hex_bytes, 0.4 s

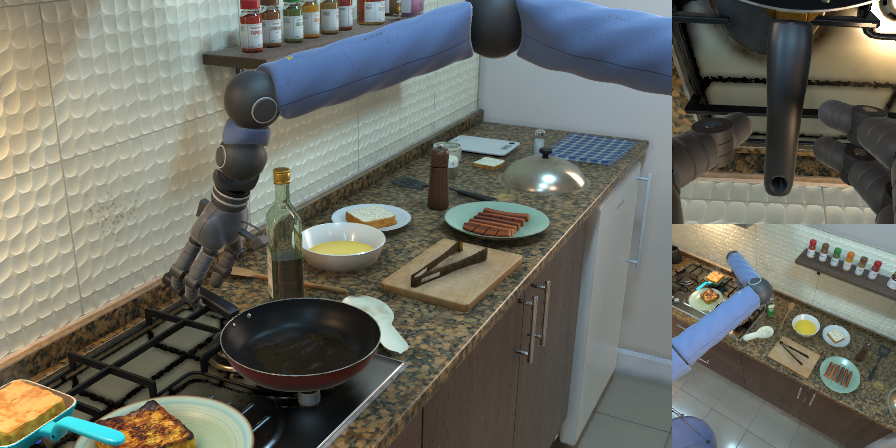R -236 589 1259, -32 93 20, -52 0 -85, 48, tips 0 -36 177, 15 35 178, -15 34 178. Base. Camera 1620, -1 36 93, 100 1 0

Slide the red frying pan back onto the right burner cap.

8D67FE5067F8861804AEE800800800800800800800800800800800800
